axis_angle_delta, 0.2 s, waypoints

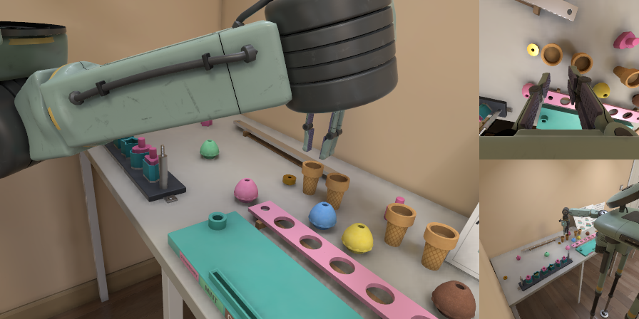R 725 -41 130, -1 1 -100, 27 -96 -1, 32. Base. Camera 214 -455 370, 55 73 -41, 81 -58 6

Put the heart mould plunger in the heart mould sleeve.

position: 3.7 -5.2 -0.3; rotation: -0.03 -0.07 -1.00 10.0
base: 0.0 0.0 0.0
